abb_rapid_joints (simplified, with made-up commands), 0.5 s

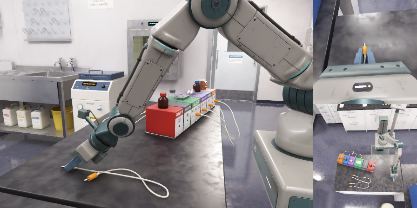R joints -32 52 -21 103 2 -18 22, 710 150 866, 73 3 -68, 3 -100 -1, 12. Torso joints 544. Base. Camera 318 667 1203, 24 -94 -24, -97 -25 1
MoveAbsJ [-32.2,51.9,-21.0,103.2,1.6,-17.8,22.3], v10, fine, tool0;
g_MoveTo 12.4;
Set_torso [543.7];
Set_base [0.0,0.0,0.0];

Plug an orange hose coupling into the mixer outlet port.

MoveAbsJ [-30.1,43.5,-19.4,109.5,-2.6,-16.6,20.8], v100, fine, tool0;
g_MoveTo 0.1;
